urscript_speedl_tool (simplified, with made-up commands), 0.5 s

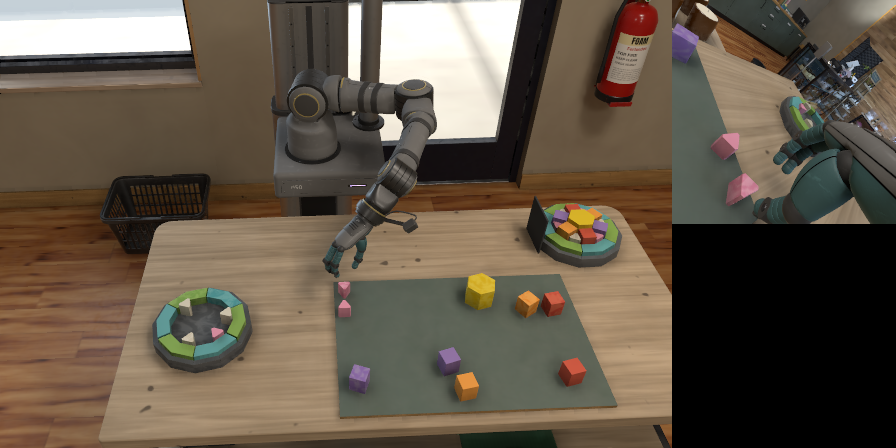R 9 896 894, -12 99 -7, -84 -14 -52, 36, tips 13 15 105, 20 64 105, 6 64 106. Base. Camera 974, -1 66 76, 100 1 0

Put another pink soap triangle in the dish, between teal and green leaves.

speedl(in_tool([0.000, 0.001, 0.000, 0.00, 0.00, 0.00]), a=5)
rq_move(140)
set_thumb([0.000, 0.000, 0.000])
set_index([0.000, 0.000, 0.000])
set_middle([0.000, 0.000, 0.000])
set_base([0.000, 0.000, 0.000])
